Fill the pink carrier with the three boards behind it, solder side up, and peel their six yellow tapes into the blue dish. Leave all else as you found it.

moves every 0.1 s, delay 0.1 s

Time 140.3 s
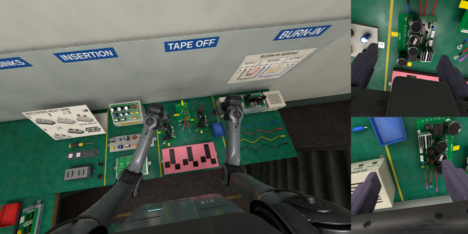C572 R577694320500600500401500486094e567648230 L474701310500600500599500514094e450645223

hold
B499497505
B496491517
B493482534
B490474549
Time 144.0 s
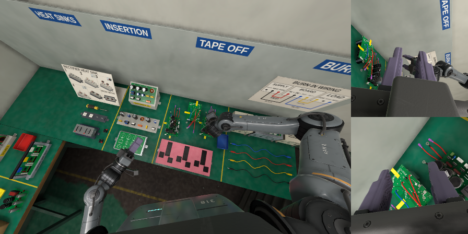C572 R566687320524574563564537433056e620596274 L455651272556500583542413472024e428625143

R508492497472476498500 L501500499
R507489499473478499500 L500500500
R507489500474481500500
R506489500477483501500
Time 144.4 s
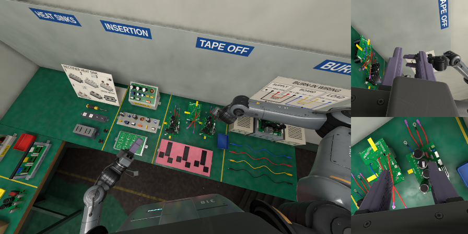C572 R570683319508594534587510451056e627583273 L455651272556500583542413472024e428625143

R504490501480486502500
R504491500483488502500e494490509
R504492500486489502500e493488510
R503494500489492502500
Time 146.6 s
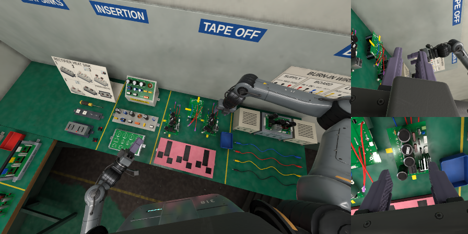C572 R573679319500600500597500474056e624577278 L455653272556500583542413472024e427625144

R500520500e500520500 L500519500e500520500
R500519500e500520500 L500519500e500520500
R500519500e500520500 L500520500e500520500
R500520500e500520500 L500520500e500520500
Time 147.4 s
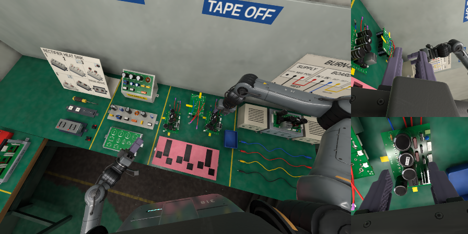C572 R573679319500600500597500474056e624577278 L455653272556500583542414472024e427625144

R500512500e502516499 L500512500e501518498
R500506500e501509499 L500507500e500510499
L500502500e500503500
hold
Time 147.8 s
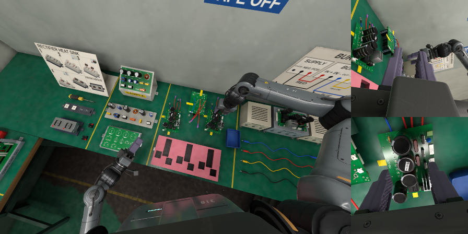C572 R573677319500600500597500474056e624576278 L455651272556500583542413472024e428625143

hold
hold
R493512491
R488523483
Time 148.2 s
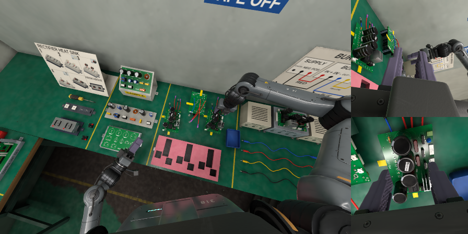C572 R573678319500600500597500474056e624576278 L455651272556500583542413472024e428625143

R490528485
R495528493
R499526499
R500522500
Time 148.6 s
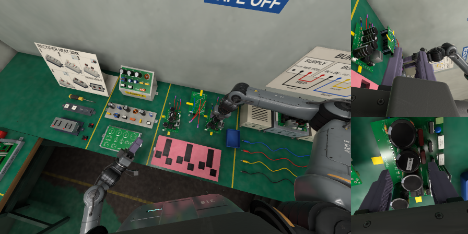C572 R569690314500600500597500474056e622582279 L455651272556500583542413472024e428625143

R500513500
hold
hold
R500500500500500500460
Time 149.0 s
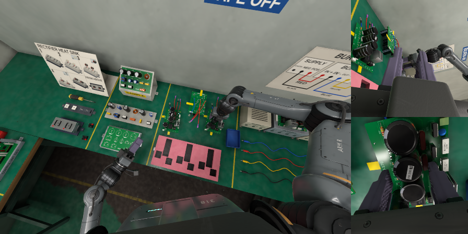C572 R569694314500600500597500474056e620585279 L455651272556500583542413472024e428625143

R500501499500500500460
R500500499500500500460
R500500500
R500500500500500501460
R500500500500500501460
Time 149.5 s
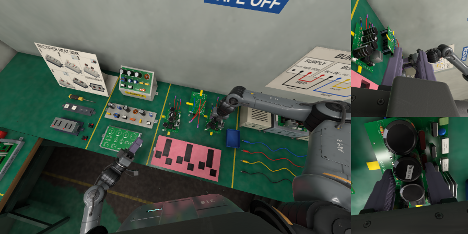C572 R569694314500600500597500474039e620585279 L455651272556500583542413472024e428625143

R499501500500500500500
hold
R499498500
R499484500
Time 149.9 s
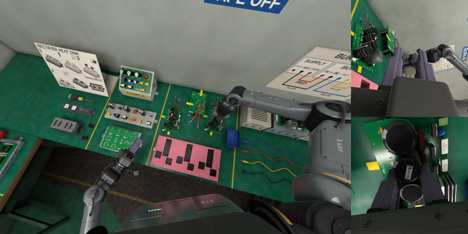C572 R569694314500600500597500474034e620585279 L455651272556500583542413472024e428625143

R500465501
R499449502500501500500e511474497
R493443500501502501500
R478448497502505503500 L500500500
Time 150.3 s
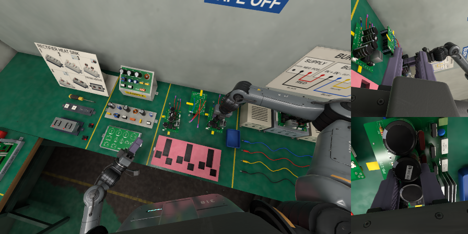C572 R569681314500600500596500473034e624578278 L455651272556500583542413472024e428625143

R463457493502510505500
R450469492503513507500
R443480491504514508500
R441486490504515509500e478502518
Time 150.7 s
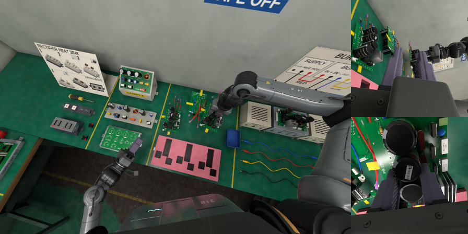C572 R554663311493600505592509461034e623573280 L455651272556500583542413472024e428625143

R440486490503515509500e475502520
R440485491502515510500e471503520
R441486490502515510500
R441486489502515510500
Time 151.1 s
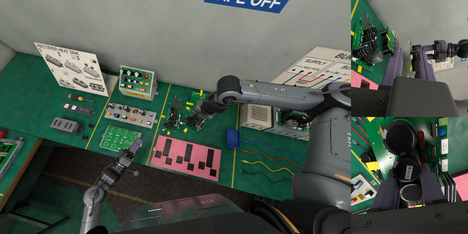C572 R528657307481597513578523442034e612574288 L456651272556500583542413472024e428625143

R441485490501515511500
R441485491501514512500
R441485490501514512500e457505514
R444486490500514511500e457502513
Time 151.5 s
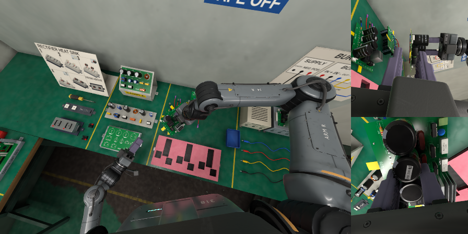C572 R502651302469593521558535427034e595578296 L455651272556500583542413472024e428625143

R447486491500512511500 L501500502
R458489493500509509500 L505500510
R471492495499507506500 L510500518
R486495498 L512500521
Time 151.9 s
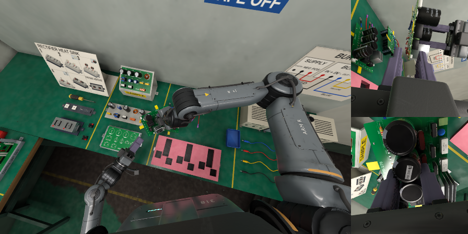C572 R479646298460587527538543418034e577580300 L456651273556500583542414472024e428626145

R497498500500501501500 L510500518
R501499500 L506500509
L502500502
L500500500
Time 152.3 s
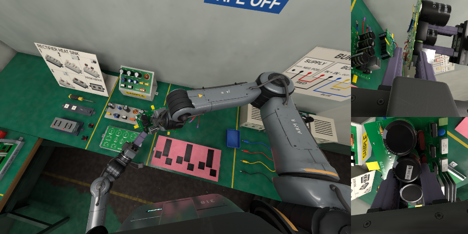C572 R475645297459587528534543416034e574580300 L460651281556500583542414472024e429631150

hold
hold
hold
L500500500500500500476
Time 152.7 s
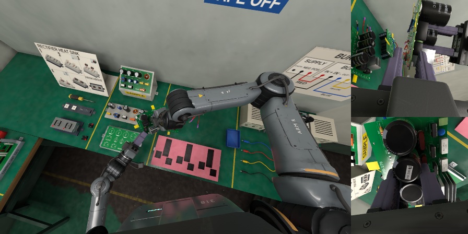C572 R475645297459587528534543416034e574580300 L460651281556500583542413472024e429631150

hold
hold
hold
hold
L500500501
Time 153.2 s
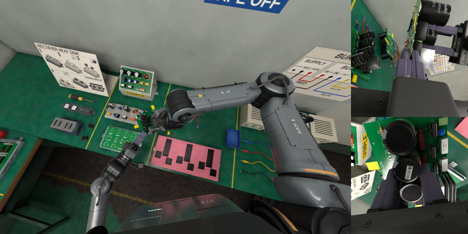C572 R475645297459587528534543416034e574580300 L460651280556500583541413472002e429631150

hold
L500500501500500500500
hold
hold
R500499500500500500522
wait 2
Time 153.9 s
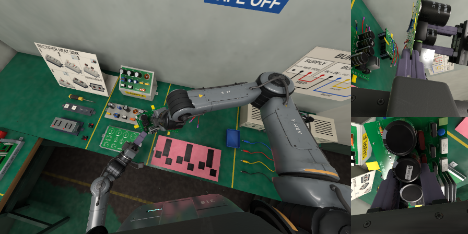C572 R475645297459587528534543416034e574580300 L460651281557499582541413471002e429631150

hold
R500501500
hold
R504492498
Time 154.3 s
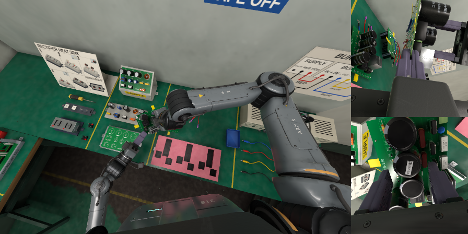C572 R475645297459587528534543416056e574580300 L460651281556501583542413473002e429631150

R511477493e507475504
R518474497500494496500e510454504
R522483508501485489500e510452502
R521498520501477483500e503469501 L504499492505500502500
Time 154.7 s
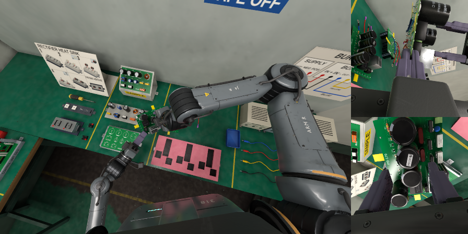C572 R480637296460587527538543418056e576570302 L460651281556501583542413473002e429631150

R518514530501470479500 L509498477512501507500
R516525534499467478500 L516498462519501512500
R515528536497466479500 L521498452524500516500
R514534534495466482500 L528495448528499519500
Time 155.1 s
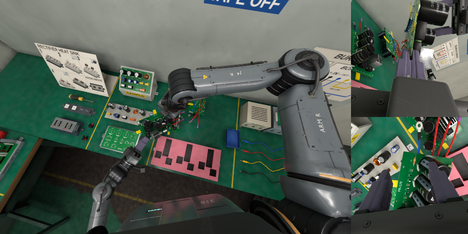C572 R488642307478596514578526443056e575561302 L464652272557496582552424460003e430626144

R511544527494469485500e464499501 L534495451530497523500
R508551517496476489500e463504499 L540494457531496527500
R504553507498486494500 L544494462532495530500
R501549498499494498500 L548497468532494532500
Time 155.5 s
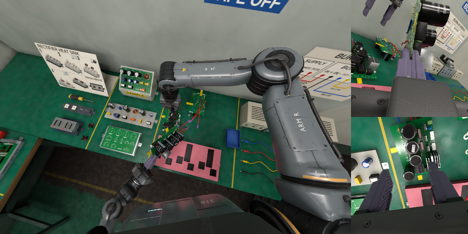C572 R493660319498600501598502483056e560561302 L479649250559482579573470439002e430614133

R499538495 L550503474530493534500
R499523496 L551508479528493536500
R500509498 L551512482527494537500
L551517483525495538500
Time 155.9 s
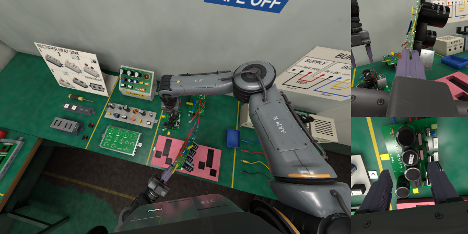C572 R493677318500600500599500488056e555571301 L501651238561480576577537448002e429613132

R500500500 L551521485524496538500
L551523486525498537500e516515510
L550525487525500536500
L544530489522500532500
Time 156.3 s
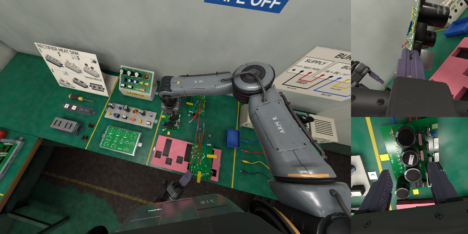C572 R493677318499600500599501488056e555572301 L523660231566490575541588475002e434618135

L534538491517500525500
L521539494512501516500
L509532498506501507500
L501521501
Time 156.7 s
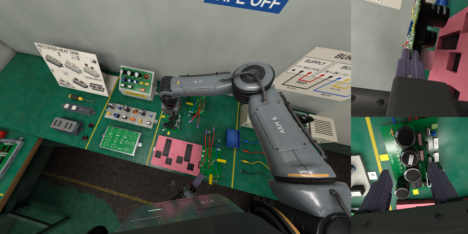C572 R493677318500600500599500488056e555572301 L539676227568499573503600499002e441626142

L500507500
hold
hold
L500499501502500499500
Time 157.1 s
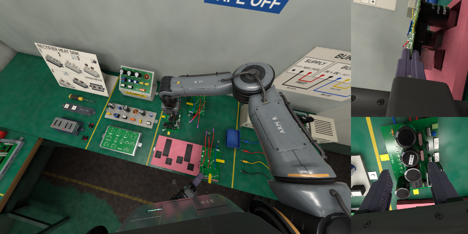C572 R493677318499600500599501488056e555572301 L539681227569500573501600500002e442628145

hold
L500498500502500498500
L500498500
hold
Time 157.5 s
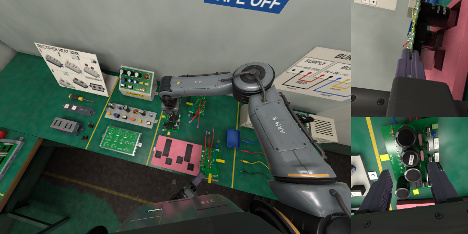C572 R493677318499600500599501488056e555572301 L539681227569499573501600501002e442629145

R500506498 L501501500502501499500
R500517495 L503505500502503499500
R499526493500501500500 L503509500502504498500
R499530493 L501510500
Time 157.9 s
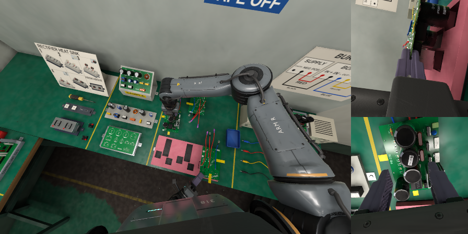C572 R493681317499600500599500488056e555574301 L540683227570498571501600502002e441630147

R500528495 L500509500501501499500
R501523498 L500509500
R500514500 L500507500
R500506501 L500503501
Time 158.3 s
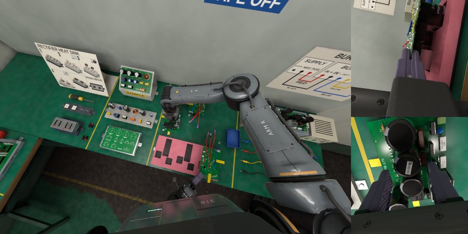C572 R493693314500600500599500487056e552582299 L540687227572497569502600502002e442632150

R500501500
hold
hold
R500500500500500500460 L500499500500500500522
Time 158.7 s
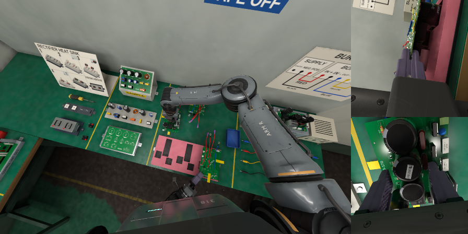C572 R492694314499600500599501487056e552583299 L540688227572497569502600502002e442633151

R500500500500500500460
R500500500500500500460
hold
R500500500500500500460
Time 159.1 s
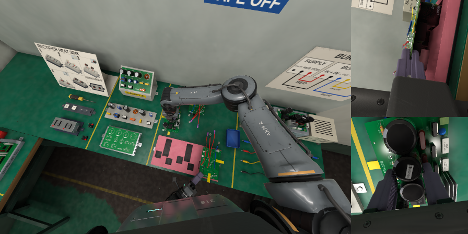C572 R493694314499600500599501487034e552583299 L540688227572498570502600501002e442633150

hold
hold
hold
hold
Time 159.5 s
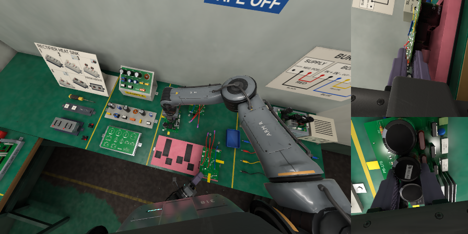C572 R493694314500600500599500487034e552583299 L540688227572498570502600501020e442633150

R500500500
R500492500 L493501493
R500477500 L480501482
R499461501500501500500e509473506 L466497483493499494500
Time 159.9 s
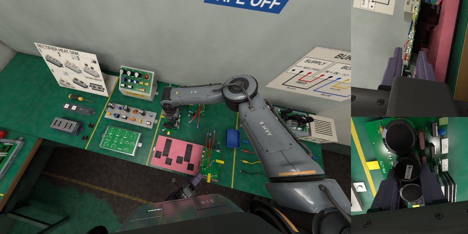C572 R493692314500600500599500487034e552582299 L538688225572497569502600502024e441632150

R498448500e509466506 L454489498482498483500e480479479
R496444498502506502500e515468505 L449482515474498474500e484479479
R491445493504514506500e521473504 L450478526470498469500
R487453487505522511500e525481503 L452476532468497466500
